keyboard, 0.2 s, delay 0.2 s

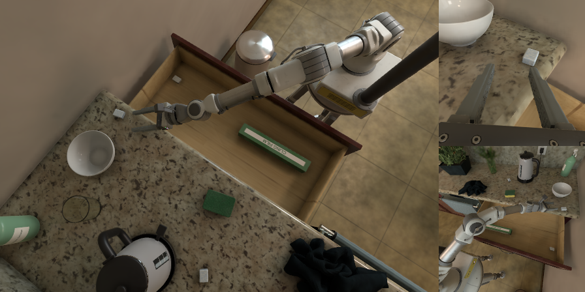R -287 812 290, -93 37 -1, -1 0 100, 51. Camera 1758, 0 97 24, 100 0 0

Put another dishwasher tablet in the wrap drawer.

> a19 f7 w10 j2 z9
